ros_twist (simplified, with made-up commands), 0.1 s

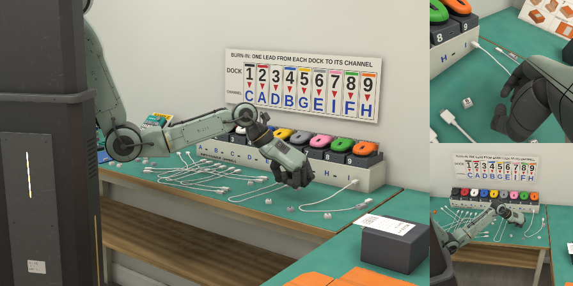R 275 -575 32, 31 -8 -95, -35 -94 -3, 6, tips 22 38 128, 24 75 131, 7 52 89, -14 49 80. Base. Camera -1298 -672 552, 95 20 -24, 21 -98 0

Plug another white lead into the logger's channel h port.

twist: {linear: {x: 0.167, y: 0.116, z: 0.012}, angular: {x: -0.03, y: -0.10, z: -0.67}}
gripper: {position: 0.006}
thumb: {thumb_x: 0.000, thumb_y: 0.000, thumb_z: 0.000}
index: {index_x: 0.000, index_y: 0.000, index_z: 0.000}
middle: {middle_x: 0.000, middle_y: 0.000, middle_z: 0.000}
ring: {ring_x: 0.000, ring_y: 0.000, ring_z: 0.000}
cmd_vel: {linear: {x: 0.000, y: 0.000}, angular: {z: 0.00}}
